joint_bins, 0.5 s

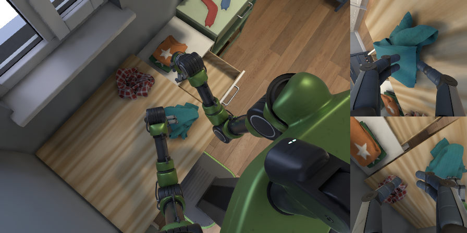R joints 10 3 132 -9 -91 -167, 485 -309 972, 9 1 -100, -89 45 -8, 30, tips 0 -24 146, 12 23 146, -12 24 146. L joints -41 10 96 -5 -107 -82, 378 -128 816, -30 -49 -82, 42 70 -58, 35, tips 0 26 145, 12 -26 147, -12 -26 147. Torso joints 604. Base. Camera 210 106 1918, 15 -24 -96, -79 -61 3

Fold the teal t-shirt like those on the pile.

128 128 128 128 128 128 62 128 128 128 128 128 128 128 128 128 124 127 122 128 135 132 71 128 128 128 128 128 128 128 128 128 128 128 128 128
